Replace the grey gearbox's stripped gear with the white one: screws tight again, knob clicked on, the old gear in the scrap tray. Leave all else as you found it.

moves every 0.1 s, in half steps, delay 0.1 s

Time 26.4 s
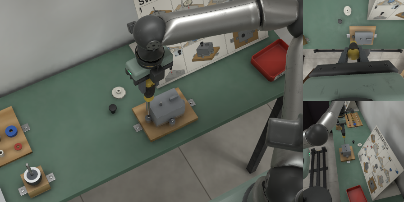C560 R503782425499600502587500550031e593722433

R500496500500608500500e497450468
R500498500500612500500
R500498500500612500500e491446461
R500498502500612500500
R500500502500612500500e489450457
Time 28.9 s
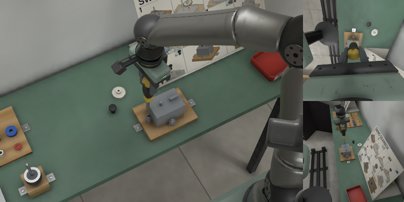C560 R503784425499600499426499567031e574683389

R500508500500386498500
R500508500500386498500e520520545
R502508502500384500500e524524549
R502508502498384500500e526526548
R502508502500386498500e523528551
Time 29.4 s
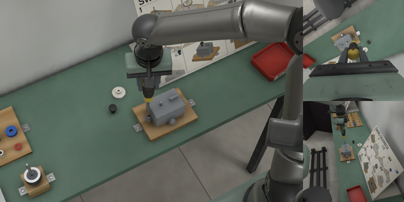C560 R503784425500600499405500467031e580688399

R502508500500386498500e523532553
R502508502498386500500e523536553
R502508502498386498500e523540553
R502508502500384498500e521542555
R502508502500384500500e521546555
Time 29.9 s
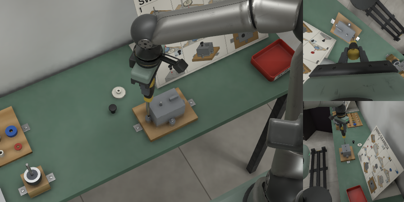C560 R503784425502600500483500401031e586697412

R502508502500386500500e519548554
R500508502500386500500e517552552
R500508502500386500500e516554550
R500508502498386500500e514556546
R500508502498386500500e511558545
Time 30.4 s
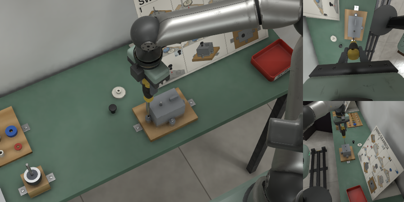C560 R503784425502600502578500438031e591709425

R500508500500386500500e511558543
R500508500500386500500e509558541
R500508500498384500500e507560539
R502508502498392500500e506556534
R502508500498432500500e503538520
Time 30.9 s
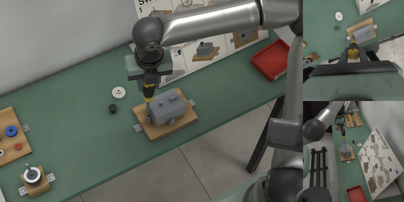C560 R503784425499600503592500539031e593724434

Re499518508
hold
hold
R500496500
R500486500500506500500
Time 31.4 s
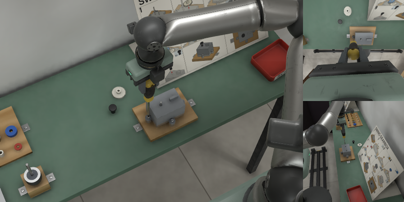C560 R503784425499600502583500555031e593725435

R500486500500546500500
R502492500500590500500e498456474
R500496500500608500500e495450468
R500498502500612500500
R500500500500612500500
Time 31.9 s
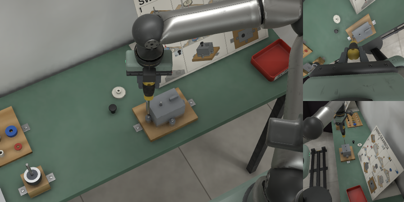C560 R503782425501600502598500481031e592713428

R500500500502612500500e489450459
R500498500502612500500
R500498500500610500500
R500500500500612500500e485454456
R500500500500612500500
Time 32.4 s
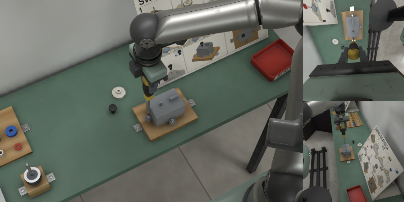C560 R503782425503600501531500405031e588700415

R500500500500612500500
R500500498500612500500e480462453
R500500500500612500500
R500500502500612500500e480470453
R500498500502610500500
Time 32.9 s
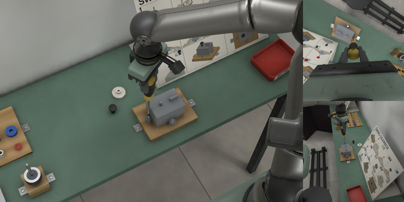C560 R503782425502600498431500428031e582690402

R500498500502610500500e478474455
R500498498500612500500
R500500500500612500500
R500500500500612500500e482484464
R500500500500612502500
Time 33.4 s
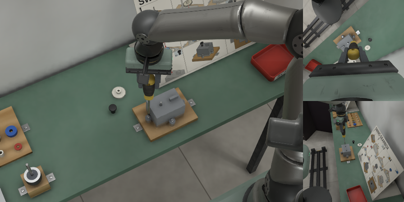C560 R503782425500600497403500526031e576684391

R502500502502612500500
R500502500502604500500e486492476
R500510500500564500500
R500518500500514500500
R500514500500456500500
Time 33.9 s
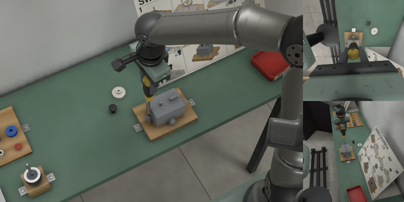C560 R503784425498600499442500582032e573682386

R502508500500410500500
R502508500500390500500e518516536
R500508500500386498500e521520543
R500508502500386498500e520520545
R502508502498384500500e520520545
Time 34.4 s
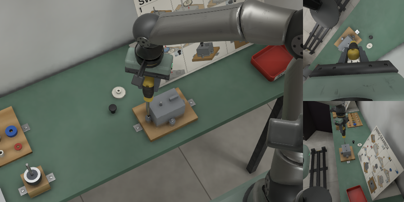C560 R502784425500600498400500499031e578685395

R502508500498384500500e522524545
R502508500500386500500e522528549
R502508500500386498500e523532551
R502508502498386498500e523536553
R502508502498386498500e523540553
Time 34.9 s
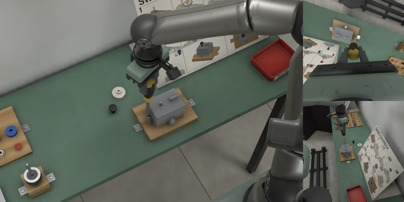C560 R503784425502600499453500412031e584692407

R502508502500386500500e523542553
R502508502500386500500e521544553
R502508502500386500500e519548554
R500508502500386500500e519550552
R500508502500384500500e516552548
